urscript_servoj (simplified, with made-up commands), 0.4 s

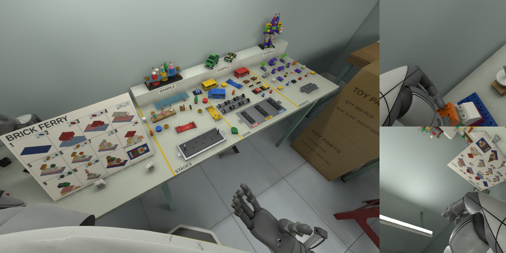R joints -43 20 -24 127 -39 62 -129, 225 -136 333, 12 28 95, 44 85 -31, 104, tips 9 -10 133, 25 112 135, 7 113 135, -11 113 131. L joints 14 95 -73 79 -17 -5 141, 431 759 72, 3 1 -100, -83 -55 -3, 7, tips 17 -33 121, 19 -64 122, 7 -48 69, -11 -46 61. Torso joints 810. Base. Camera 121 12 701, 60 11 -79, 19 -98 0
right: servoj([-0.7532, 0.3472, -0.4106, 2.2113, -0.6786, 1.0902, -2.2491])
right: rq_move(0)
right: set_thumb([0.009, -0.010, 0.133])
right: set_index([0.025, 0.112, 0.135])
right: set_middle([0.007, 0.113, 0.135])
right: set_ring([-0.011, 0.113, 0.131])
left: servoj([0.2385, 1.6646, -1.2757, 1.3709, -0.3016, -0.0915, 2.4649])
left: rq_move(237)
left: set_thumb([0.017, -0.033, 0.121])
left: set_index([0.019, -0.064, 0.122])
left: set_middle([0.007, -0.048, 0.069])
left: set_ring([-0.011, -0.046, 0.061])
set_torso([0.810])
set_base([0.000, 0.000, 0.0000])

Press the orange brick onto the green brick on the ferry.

right: servoj([-0.7546, 0.3486, -0.4091, 2.2152, -0.6774, 1.0894, -2.2472])
left: servoj([0.2697, 1.6903, -1.3167, 1.4047, -0.2808, -0.0970, 2.4518])
left: rq_move(234)
left: set_thumb([0.017, -0.032, 0.121])
left: set_index([0.019, -0.065, 0.122])
left: set_middle([0.007, -0.048, 0.070])
left: set_ring([-0.011, -0.045, 0.061])
set_torso([0.809])
set_base([0.000, 0.000, -0.0005])
